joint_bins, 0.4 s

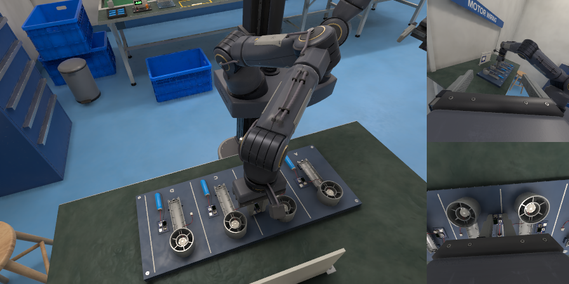R joints -25 77 -92 72 65 81 -49, 569 -321 17, 0 1 -100, 3 -100 -1, 21. L joints 40 6 0 118 64 88 57, 379 232 246, 41 -91 -7, -88 -42 21, 110. Torso joints 445. Base. Camera 832 -475 575, -67 15 -72, 28 96 -6

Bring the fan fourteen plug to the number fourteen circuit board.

106 127 126 161 127 121 120 43 128 128 128 128 128 128 129 255 127 128 128 128
